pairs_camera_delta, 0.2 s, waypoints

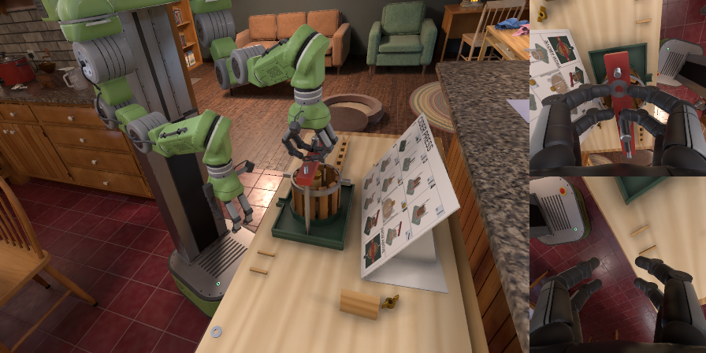R -85 109 756, 11 81 58, 66 37 -65, 49, tips 18 -33 147, 18 33 146, -18 33 147, -18 -33 146. L 115 -51 726, 13 79 60, -87 -21 46, 19, tips 18 19 131, 18 -16 131, -18 -12 130, -18 12 130. Base. Camera 668, -11 -81 -58

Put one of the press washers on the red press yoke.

R: position x=+0 y=+0 z=+0 rotation rx=-0.1 ry=+0.0 rz=+0.0 grip=-1 index index_x=+0 index_y=+0 index_z=+0 middle middle_x=+0 middle_y=+0 middle_z=+0 ring ring_x=+0 ring_y=-1 ring_z=+0 | L: position x=-1 y=+1 z=-1 grip=-15 thumb thumb_x=+0 thumb_y=-2 thumb_z=-2 index index_x=+0 index_y=+3 index_z=-1 middle middle_x=+0 middle_y=+0 middle_z=+0 ring ring_x=+0 ring_y=+0 ring_z=-1 | base forward=+0 left=+0 turn_left=+0.0
